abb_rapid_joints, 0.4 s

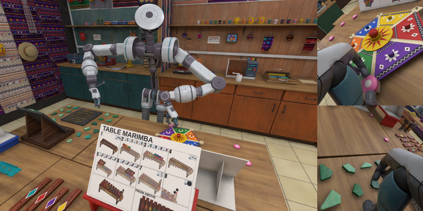R joints 16 89 -42 128 64 -27 3, 421 -350 915, 1 0 -100, 74 67 0, 31, tips 24 22 136, 24 94 137, 9 54 93. L joints 22 62 -62 135 8 -105 126, 344 319 818, 0 1 -100, -50 -87 -1, 20, tips 24 -30 133, 25 -85 135, 8 -55 78. Torso joints 559. Base. Camera 1439 609 1536, -85 -32 -43, -35 94 1
T_ROB_R: MoveAbsJ [16.4,88.7,-41.8,127.7,63.7,-27.3,3.1], vmax, fine, tool0;
T_ROB_R: g_MoveTo 31.5;
T_ROB_R: Set_thumb [23.8,22.4,135.7];
T_ROB_R: Set_index [23.9,94.0,137.0];
T_ROB_R: Set_middle [8.6,54.5,92.6];
T_ROB_L: MoveAbsJ [22.3,62.3,-62.4,134.8,7.9,-104.9,126.3], vmax, fine, tool0;
T_ROB_L: g_MoveTo 19.8;
T_ROB_L: Set_thumb [23.9,-30.1,132.8];
T_ROB_L: Set_index [25.3,-85.1,135.2];
T_ROB_L: Set_middle [8.5,-55.5,78.5];
Set_torso [559.3];
Set_base [0.0,0.0,0.0];

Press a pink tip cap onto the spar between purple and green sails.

T_ROB_R: MoveAbsJ [16.5,88.9,-41.7,127.8,63.7,-27.1,3.3], vmax, fine, tool0;
T_ROB_R: g_MoveTo 31.3;
T_ROB_R: Set_thumb [24.3,22.4,135.8];
T_ROB_R: Set_index [24.0,93.4,136.5];
T_ROB_R: Set_middle [8.6,54.6,92.6];
T_ROB_L: MoveAbsJ [22.3,62.4,-62.1,135.4,8.2,-105.5,126.1], vmax, fine, tool0;
T_ROB_L: g_MoveTo 21.1;
T_ROB_L: Set_thumb [24.0,-29.6,133.4];
T_ROB_L: Set_index [25.4,-86.1,135.3];
T_ROB_L: Set_middle [8.5,-55.5,78.4];
Set_base [0.1,-0.1,0.0];
